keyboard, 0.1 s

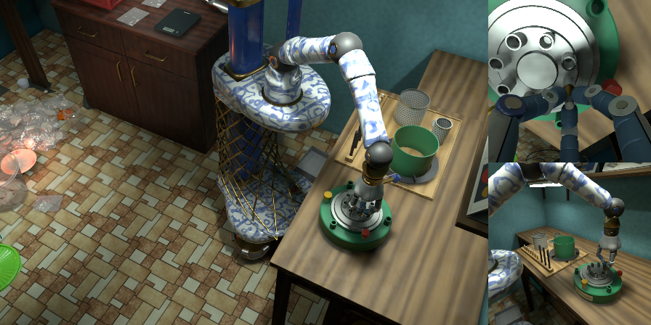R 372 1195 818, 2 100 -2, -19 -1 -98, 8, tips 0 -12 146, 10 5 147, -11 6 146. Base. Camera 1340, 0 76 65, 100 0 0

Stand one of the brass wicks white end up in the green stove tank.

> z3 index -1 0 -1
